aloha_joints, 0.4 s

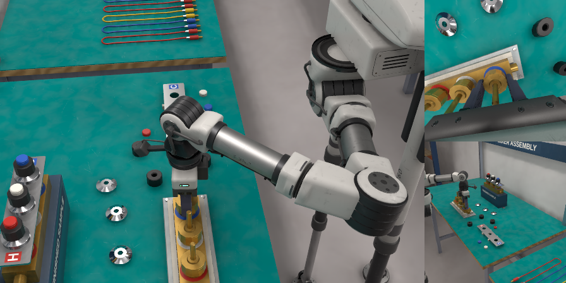R joints -81 95 77 125 78 97 148, 603 117 77, -1 0 -100, -23 -97 0, 46. Torso joints 576. Base. Camera 747 893 959, -18 -72 -67, -97 25 0
[-1.411, 1.666, 1.351, 2.184, 1.359, 1.698, 2.578, 0.42, 0.576, 0.000, 0.000, 0.000]

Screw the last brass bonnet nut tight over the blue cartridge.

[-1.404, 1.637, 1.338, 2.185, 1.378, 1.727, 2.926, 0.51, 0.576, 0.000, 0.000, 0.000]
